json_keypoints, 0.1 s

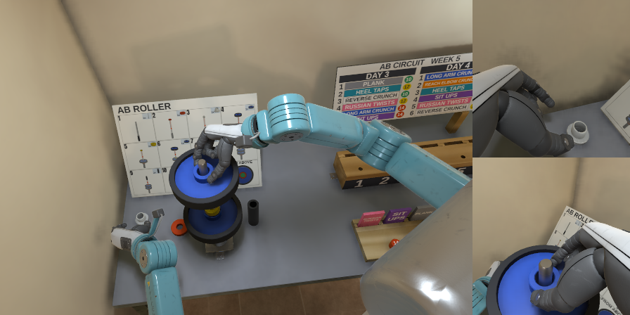R 537 84 1137, -2 60 -80, 100 5 1, 24, tips 14 18 124, 14 70 125, 7 44 63. L 676 268 869, 64 -35 -69, -49 -87 0, 31, tips 15 -15 124, 15 -79 125, 7 -43 74. Base. Camera 140 232 1683, 54 -32 -78, -56 -83 -5
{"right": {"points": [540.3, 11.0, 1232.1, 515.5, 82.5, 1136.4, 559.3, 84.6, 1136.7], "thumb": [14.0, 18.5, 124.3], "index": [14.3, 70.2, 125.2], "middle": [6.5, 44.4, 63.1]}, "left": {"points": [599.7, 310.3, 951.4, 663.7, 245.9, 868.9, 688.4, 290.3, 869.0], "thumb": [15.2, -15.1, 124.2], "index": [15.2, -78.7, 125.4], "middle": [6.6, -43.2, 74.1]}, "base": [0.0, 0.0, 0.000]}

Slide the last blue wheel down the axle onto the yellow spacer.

{"right": {"points": [540.6, 10.4, 1176.8, 523.1, 82.3, 1081.2, 551.9, 83.7, 1081.4], "thumb": [16.0, 37.6, 120.5], "index": [17.2, 51.3, 120.4], "middle": [6.5, 44.5, 63.1]}, "left": {"points": [599.5, 308.6, 950.3, 666.0, 245.9, 868.5, 689.3, 291.2, 868.6], "thumb": [15.4, -15.1, 124.2], "index": [15.2, -78.9, 125.4], "middle": [6.6, -43.2, 74.2]}, "base": [0.0, -0.1, 0.000]}
